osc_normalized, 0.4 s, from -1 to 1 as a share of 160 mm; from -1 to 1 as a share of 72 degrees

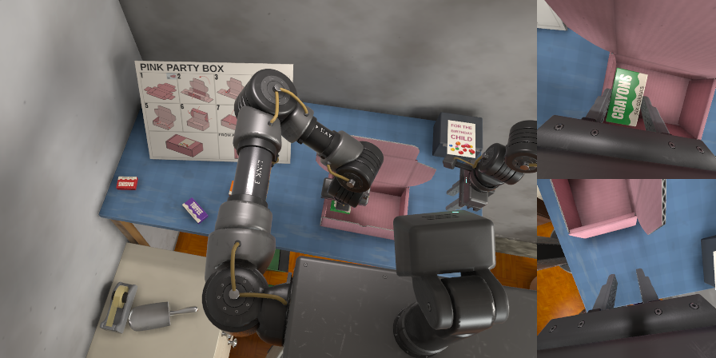R 475 -188 111, 1 21 -98, 100 -6 0, 34. L 453 86 93, 34 -1 -94, -5 -100 -1, 51. Base. Camera -80 164 1194, 45 10 -89, 16 -99 -3

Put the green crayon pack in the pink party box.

[0.000, 0.000, 0.000, 0.000, 0.000, 0.000, 0.37, 0.001, -0.120, -0.387, 0.000, 0.000, 0.000, 0.18, 0.000, 0.000, 0.000]
